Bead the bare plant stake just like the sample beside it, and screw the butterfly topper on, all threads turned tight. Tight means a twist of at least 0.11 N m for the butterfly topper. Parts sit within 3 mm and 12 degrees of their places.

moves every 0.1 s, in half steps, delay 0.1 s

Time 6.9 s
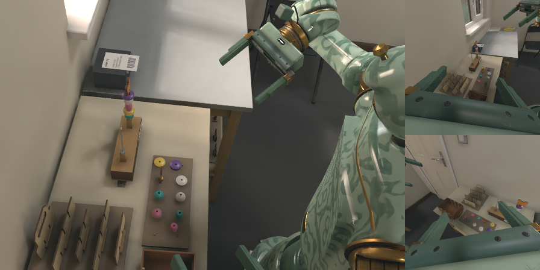C552 R536639394428548450438489578110e591654478 L520644302459534585589535529110e580674219

hold
R502494499 L502494499
R504480499e507480500 L504480499e495492504
R504464499501500502500e517462500 L504464499e494480505
R504452499e520450497 L504452499500500503500e495464504
R504446499e518446497 L503446498e493454500
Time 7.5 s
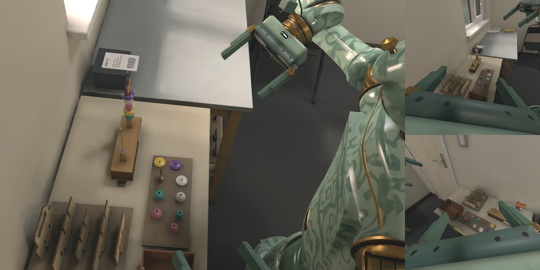C552 R537630393428548450438488578110e594646477 L521636302459534585589535529110e579670220

R501446502e515448497 L500446500e493450498
R500450500e512452496 L500450500e496452498
R500458500e514458495 L500458500e502458499
R500458500e515458497 L500458500e502456499
R498458501e515458497 L500458500e502456499
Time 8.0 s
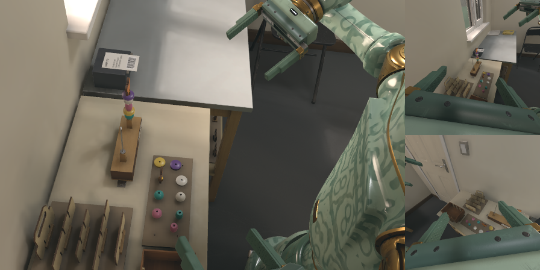C552 R537618393428548450438488578110e597633476 L520624302459534585589535529110e578657220

R498460501e515458497 L500458500e502458499
R498468501e516464498 L498468501e504464502
R498482501499500498500e513476498 L497480500e505478504
L499494498499500498500e501492502
L500500500500500497500
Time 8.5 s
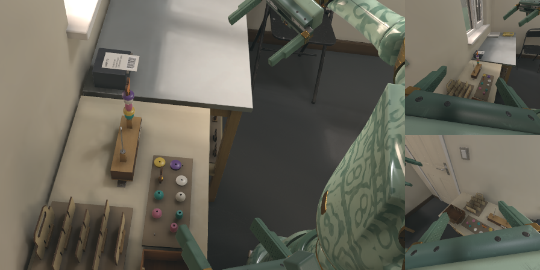C552 R536612394428548450438489578110e601626476 L520618302459534585589535529110e579649220

hold
hold
hold
B500500504
B501501516
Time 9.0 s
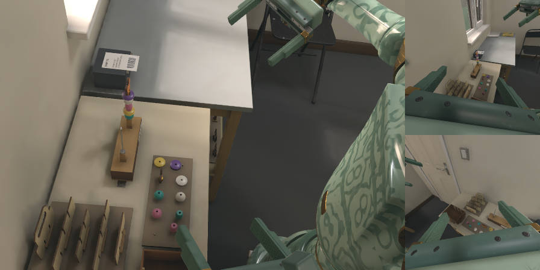C552 R536612393428548449438489578110e600626475 L520618302459534585589534530110e579649220

B503502533
B505502549
B506502558
B506503559
B505503552
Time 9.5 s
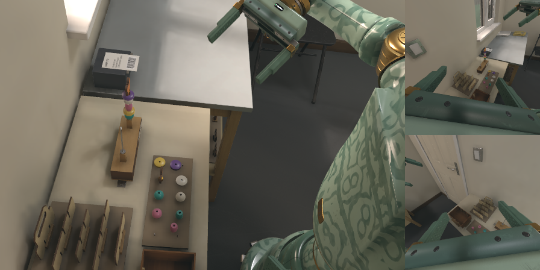C552 R526612375438548438425489566110e574626467 L526618282445534576583534545110e599650212

B503502540
B502501522
hold
hold
hold
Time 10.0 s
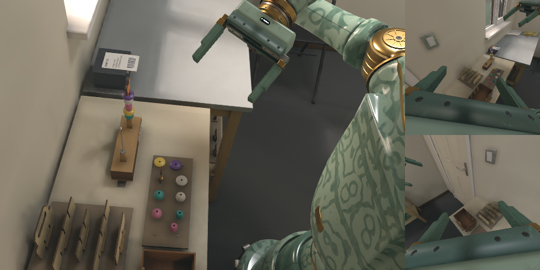C552 R522612367443548433421489560110e564626462 L530618274439534572579534551110e608650210

hold
hold
R502500499500498500500
R503502490497494500500
R507504480497488500500e496508498
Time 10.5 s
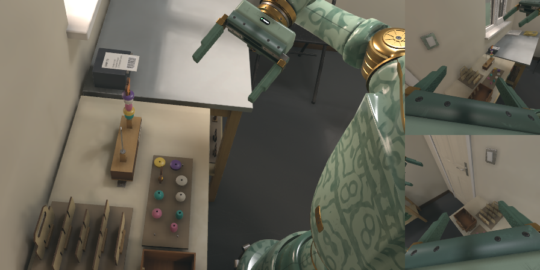C552 R523612365446548431419490557110e563626462 L530618274439534572579534551110e608649210

R510504470494482499500e496502495
R514504462492476499500e495506494
R520504456486472498500e494516492
R523500451480468497500e493520490
R522494446476466498500e492522489
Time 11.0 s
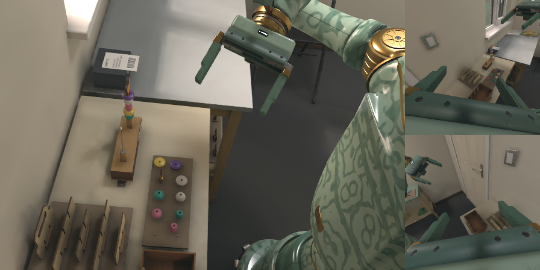C552 R527613355463541417408497539110e562629460 L530618274439534572579534551110e608650210

R521488445469468498500e492522486
R520480446462470496500e492526486
R513472453455474493500e492530486
R499468461450482492500e494532485
R480464470444492489500e494536482
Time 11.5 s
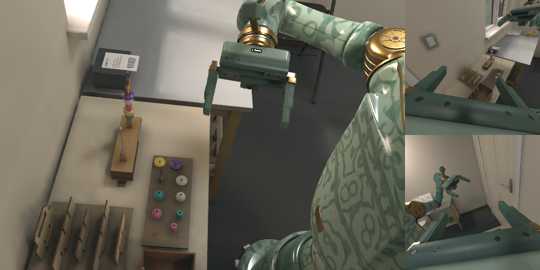C552 R530607342488508401401510513110e559636456 L530618274439534572579534551110e608650210

R460466480442502485500e495538479
R437476492444514482500e495538479
R414494504449526478500e496540478
R396518514454538474500e498540477
R382548525462550468500e501540477
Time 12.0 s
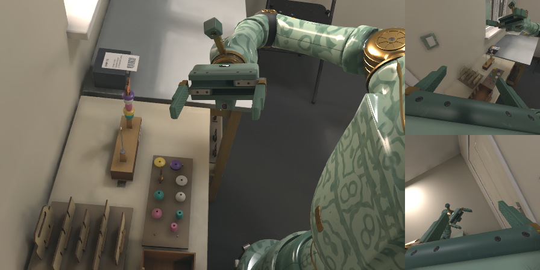C552 R512604340469465412408535519110e558646450 L530618274439534572579534551110e608649210

R378582533476556463500e502540476
R380618539489560458500e503538478
R394648545502562456500e505536476
R414670548514562455500e505536476
R439684552527558453500e505534476
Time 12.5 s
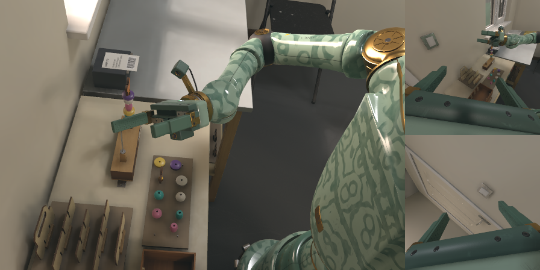C552 R480641352415486450454565560110e559656444 L530618274439534572579534551110e608649210

R466692552536552451500e508532477
R491690552540544450500e508530477
R514680549546536451500
R531666549548528454500
R544648547547520456500
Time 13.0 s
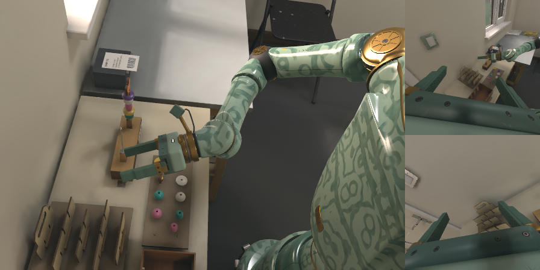C552 R480685364407533483500546589110e562665439 L530618274439534572579534551110e608649210

R551626542545516460500e505520484
R553604538543510464500
R548584532536506468500
R543566525530504473500
R535548521522502479500
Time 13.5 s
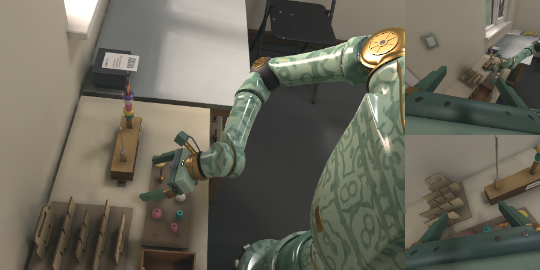C552 R493712373422562508516508598110e564670435 L530618274439534572579534551110e608649210

R525530514515500487500
R515516507510500493500
R507506502
hold
hold
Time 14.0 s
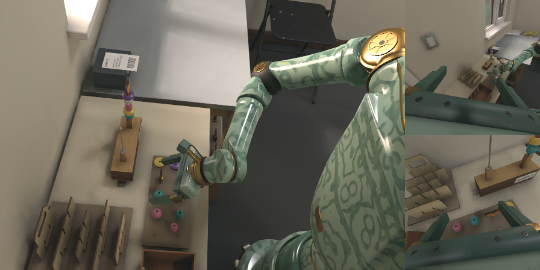C552 R497716375426566513517500599110e565671434 L530618274439534572579534551110e608649210

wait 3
R499498498
hold
R500498500
hold
hold
R502510499500500500460
R502520496500500500460e496500495
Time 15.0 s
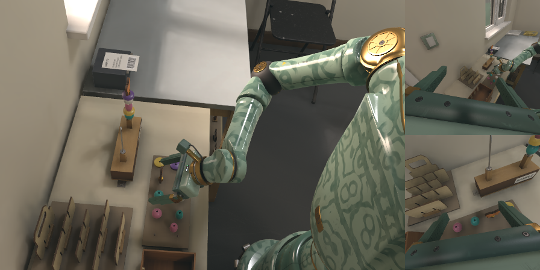C552 R497716375426566513517500599110e565671434 L530618274439534572579534551110e608649210

R501526494500500500460
R499524496499500498460
R502526496499500498468
R502526496
R500534497
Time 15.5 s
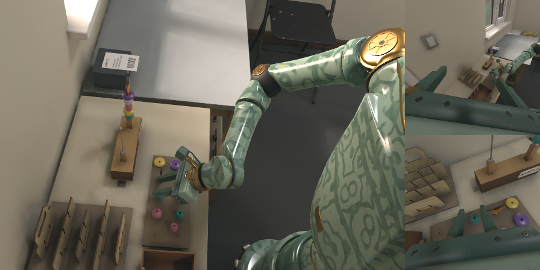C552 R497724374427567513517500599033e565672432 L530618274439534572579534551110e608650210

R502542499
R503540500
R503528500
R500514500
R500504500
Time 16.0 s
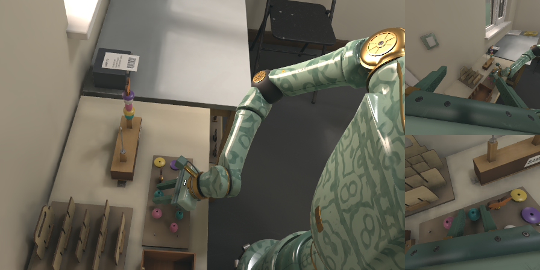C552 R497733373427567513517500599033e565674429 L530618274439534572579534551110e608649210

hold
R501498502500500500489
hold
R500500500
hold
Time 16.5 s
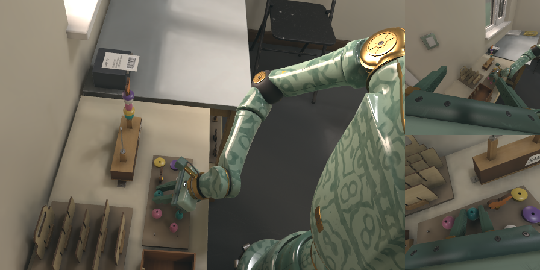C552 R497733373427567512517500599026e565674429 L530618274439534572579534551110e608650210

R500500500500500500495
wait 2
R500482500500500500504
R500460500
R498436504
R496422511
R487416527500492500500
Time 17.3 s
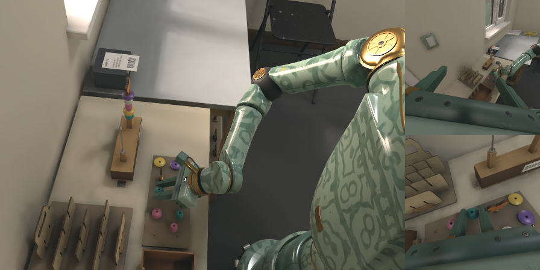C552 R497721374427567512517500599026e565671433 L530618274439534572579534551110e608650210

R478414541500484500500
R474416552500482500500e493432572
R473418557500482500500
R471420559500480500500
R471422559500480500500
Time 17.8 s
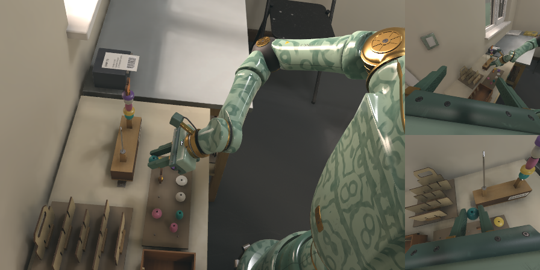C552 R491700386425566502502500600026e564655451 L530618274439534572579534551110e608650210

R464424552499482498500
R458428541499486498500
R455446523500492500500
R459464508
R476482501
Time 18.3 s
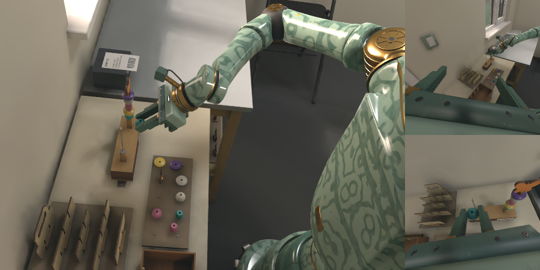C552 R480683396426567492489500599026e564643458 L530618274439534572579534551110e608650210

hold
R500498500
hold
R497500500
R479504495
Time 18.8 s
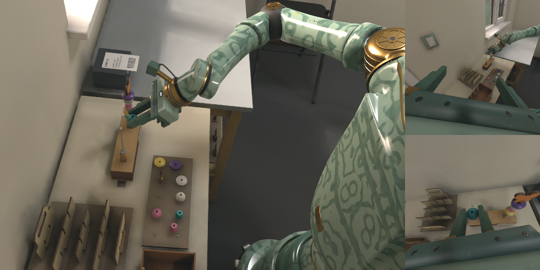C552 R477682396426567492489500599026e563642457 L530618274439534572579534551110e608649210

R462508493
R464510494
R478510497
R492510499
R498514501
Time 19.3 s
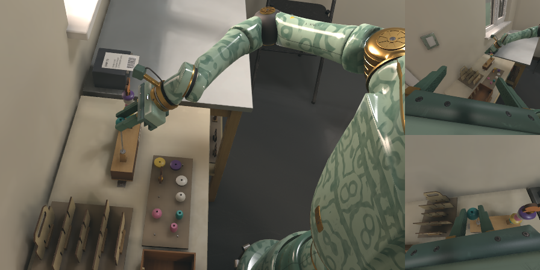C552 R470685395426567492489500599026e559644453 L530618274439534572579534551110e608649210

R500524500
R500534500
R500548500
R500558500
R503564500
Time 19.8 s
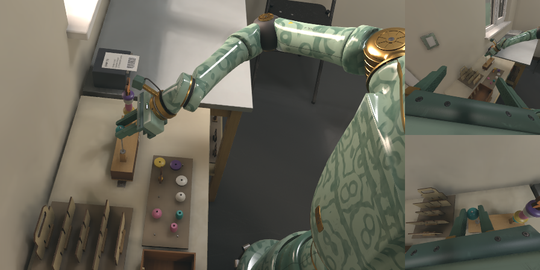C552 R470696395426567492489500599026e560648451 L530618274439534572579534551110e608649210

R503564500
R503558500
R503552500
R501540502
R500526500
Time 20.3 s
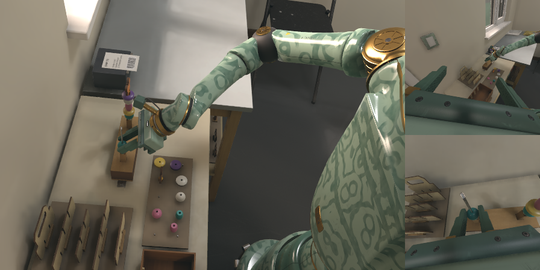C552 R470711395426567492490500599026e561655448 L530618274439534572579534551110e608649210

R502514499
hold
R501500502
hold
R500500500500498500510
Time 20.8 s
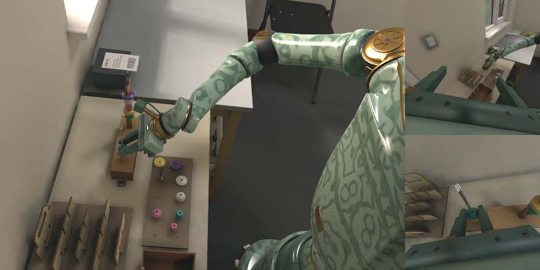C552 R470712395426566492489500599026e562656447 L530618274439534572579534551110e608649210

R500500500500498500508
R500498500500500500500
hold
hold
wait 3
R528496504
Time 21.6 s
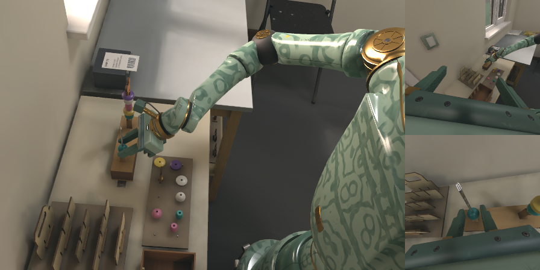C552 R471712395426566491489500599034e562656447 L530618274439534572579534551110e608649210

R558494507500498500503
R574504513500490500500
R573520515500482500500
R567534517502474499500
R560542518500468497504
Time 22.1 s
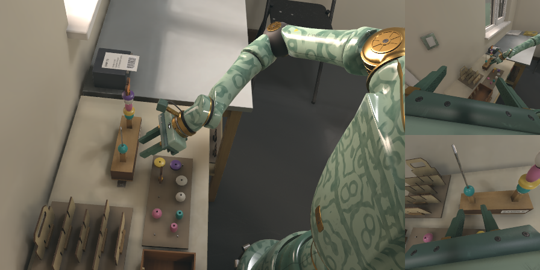C552 R488715398427567483477500597037e573655459 L530618274439534572579534551110e608650210

R548538514499472498500
R536528511500480500500
R519516506500490500500
hold
hold
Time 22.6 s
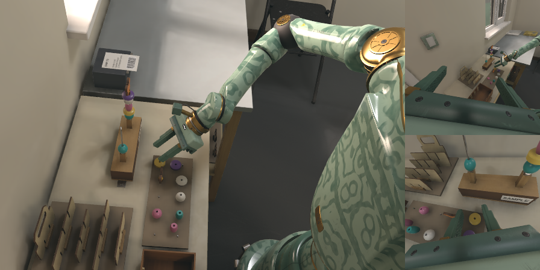C552 R495722400431567472462500593041e578653463 L530618274439534572579534551110e608649210

hold
R500518497500498500500
R502538493
R502544493
R502540499
R501532502
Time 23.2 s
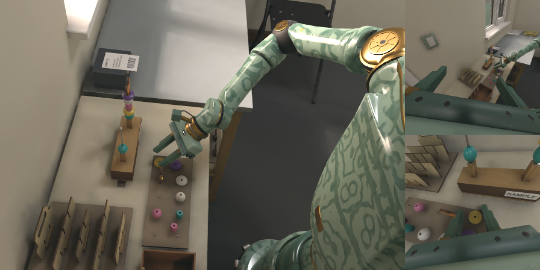C552 R495729400431567471462500592041e578658460 L530618274439534572579534551110e608649210

R501522502
R500512500
R502504499
hold
R500498500500500500488
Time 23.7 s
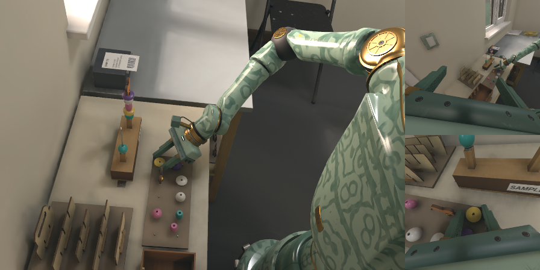C552 R496734400431567471462500592041e578660459 L530618274439534572579534551110e608649210

hold
hold
hold
R503498500500500500495
hold
R500500500
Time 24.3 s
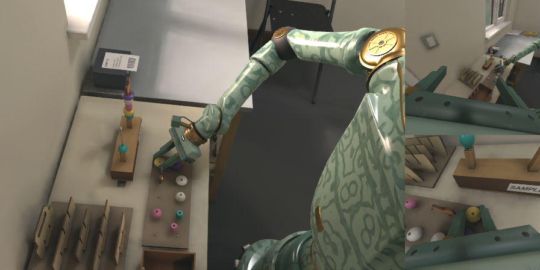C552 R496733400431567471462500592032e578660459 L530618274439534572579534551110e608649210

hold
hold
R500480500500500500504
R500456500
R499432498
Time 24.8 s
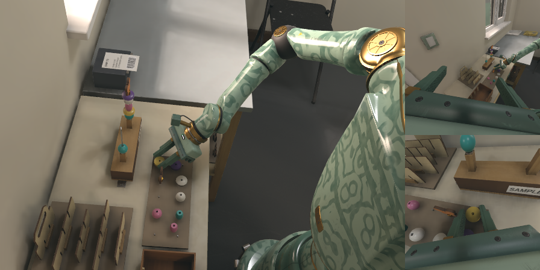C552 R496729399431567471462500592032e578657460 L530618274439534572579534551110e608649210

R494414499500502500500
R485402496500512500500
R475398493500522500500
R471396491500526500500
R467396489500526500500
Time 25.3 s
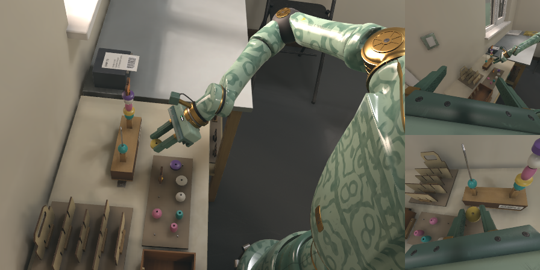C552 R491704398428567480474500597032e574647463 L530618274439534572579534551110e608649210

R460400490500524500500
R453410490500522500500
R451434491500514500500
R458458494
R475478496
